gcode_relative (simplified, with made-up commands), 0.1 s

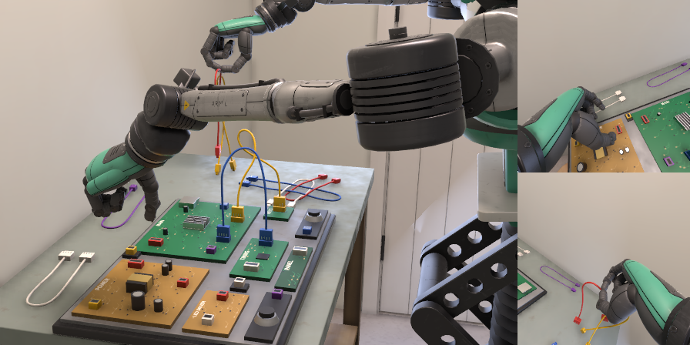R 570 -243 218, 23 32 -92, 92 23 31, 0, tips 18 39 107, 20 51 108, 6 45 63, -10 43 56, -22 42 51. L 544 251 121, 3 -37 -93, -100 -6 -1, 32, tips 15 -14 124, 15 -79 125, 6 -44 74, -10 -40 66, -21 -39 59. Base. Camera 111 1153 514, 25 -91 -32, -97 -26 0

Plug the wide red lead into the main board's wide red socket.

T2 G91 G1 X0.0 Y0.0 Z0.0 A0.0 B0.0 C0.0 S32.5
